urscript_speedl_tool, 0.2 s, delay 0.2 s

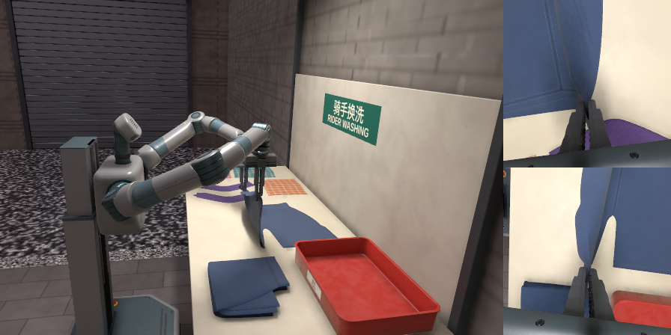R 49 530 1392, 0 100 -1, 98 0 19, 7. L -20 648 1770, 0 100 0, -98 0 -19, 7. Base. Camera 775, 1 29 96, 100 -4 0

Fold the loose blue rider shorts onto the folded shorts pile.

speedl(in_tool([0.000, 0.009, 0.005, 0.00, 0.00, 0.00]), a=5) # right
rq_move(240) # right
speedl(in_tool([0.000, -0.008, 0.005, 0.00, 0.00, 0.00]), a=5) # left
rq_move(240) # left
set_base([0.156, 0.000, 0.00])
